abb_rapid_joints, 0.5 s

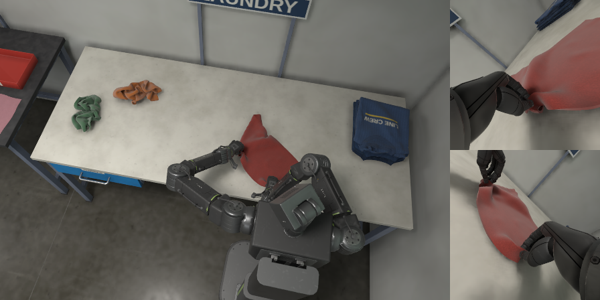R joints 93 -23 -144 105 42 -81 157, 391 70 827, 25 -2 -97, 97 -6 25, 0, tips 10 37 102, 14 49 105, 4 50 105, -11 43 102, -23 45 92. L joints 59 63 -94 98 24 -13 52, 537 250 838, 23 -13 -97, -84 47 -26, 0, tips 16 -36 103, 16 -50 106, 3 -46 105, -10 -42 101, -23 -43 92. Torso joints 763. Base. Camera -287 199 2467, 45 7 -89, 20 -98 2
T_ROB_R: MoveAbsJ [93.1,-23.5,-144.2,104.5,42.3,-81.0,156.8], vmax, fine, tool0;
T_ROB_R: g_MoveTo 0.0;
T_ROB_R: Set_thumb [10.0,37.2,102.2];
T_ROB_R: Set_index [14.1,49.3,105.2];
T_ROB_R: Set_middle [3.7,49.5,105.2];
T_ROB_R: Set_ring [-10.7,43.2,102.3];
T_ROB_R: Set_little [-23.0,44.7,91.6];
T_ROB_L: MoveAbsJ [58.8,62.7,-94.3,97.5,24.0,-13.1,51.9], vmax, fine, tool0;
T_ROB_L: g_MoveTo 0.0;
T_ROB_L: Set_thumb [16.1,-35.7,103.2];
T_ROB_L: Set_index [16.3,-49.5,105.5];
T_ROB_L: Set_middle [3.4,-46.3,105.0];
T_ROB_L: Set_ring [-10.2,-42.0,100.6];
T_ROB_L: Set_little [-23.5,-43.3,91.6];
Set_torso [763.1];
Set_base [0.0,0.0,0.0];

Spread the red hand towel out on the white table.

T_ROB_R: MoveAbsJ [93.8,-21.0,-144.2,108.3,35.3,-80.6,153.8], vmax, fine, tool0;
T_ROB_R: g_MoveTo 49.9;
T_ROB_R: Set_thumb [13.1,5.9,104.0];
T_ROB_R: Set_index [17.3,71.6,105.2];
T_ROB_R: Set_middle [3.6,69.2,105.8];
T_ROB_R: Set_ring [-10.7,64.9,102.2];
T_ROB_R: Set_little [-23.9,69.4,92.0];
T_ROB_L: MoveAbsJ [60.3,63.2,-95.2,98.5,25.1,-13.6,51.5], vmax, fine, tool0;
T_ROB_L: g_MoveTo 46.9;
T_ROB_L: Set_thumb [12.4,-7.3,103.6];
T_ROB_L: Set_index [17.4,-70.2,105.1];
T_ROB_L: Set_middle [3.2,-66.0,105.1];
T_ROB_L: Set_ring [-10.2,-64.0,102.3];
T_ROB_L: Set_little [-23.7,-66.3,92.3];
Set_base [0.0,0.1,0.0];
